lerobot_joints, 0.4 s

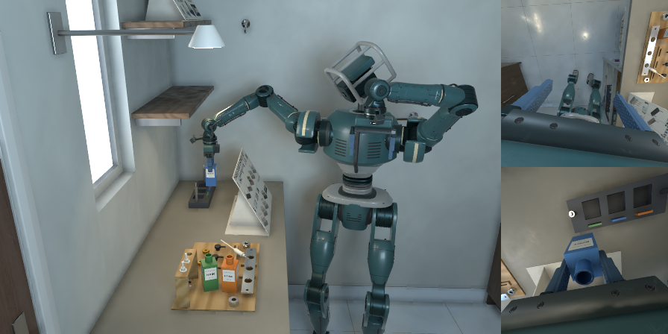R joints 58 136 -93 91 -66 65 23, 36 -683 1003, 0 0 -100, -96 -29 0, 49. L joints 134 22 -103 88 -50 97 -116, 411 68 1261, 0 0 -100, 0 -100 0, 110. Torso joints 444. Base. Camera 1765 135 1683, -89 -32 -34, -33 94 -1
{"right_j1.pos": 57.9, "right_j2.pos": 135.8, "right_j3.pos": -92.6, "right_j4.pos": 91.4, "right_j5.pos": -65.8, "right_j6.pos": 65.3, "right_j7.pos": 23.0, "right_grip.pos": 45, "left_j1.pos": 133.6, "left_j2.pos": 22.0, "left_j3.pos": -102.5, "left_j4.pos": 87.8, "left_j5.pos": -50.2, "left_j6.pos": 96.8, "left_j7.pos": -116.2, "left_grip.pos": 100, "t1.pos": 444.4, "forward.pos": 0.0, "left.pos": 0.0, "turn_left.pos": 0.0}

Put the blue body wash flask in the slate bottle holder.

{"right_j1.pos": 65.9, "right_j2.pos": 131.8, "right_j3.pos": -103.0, "right_j4.pos": 69.2, "right_j5.pos": -62.3, "right_j6.pos": 68.1, "right_j7.pos": 3.4, "right_grip.pos": 36, "left_j1.pos": 133.7, "left_j2.pos": 21.8, "left_j3.pos": -102.5, "left_j4.pos": 87.6, "left_j5.pos": -50.2, "left_j6.pos": 96.9, "left_j7.pos": -116.2, "left_grip.pos": 100, "t1.pos": 443.9, "forward.pos": 0.2, "left.pos": 0.1, "turn_left.pos": 0.0}
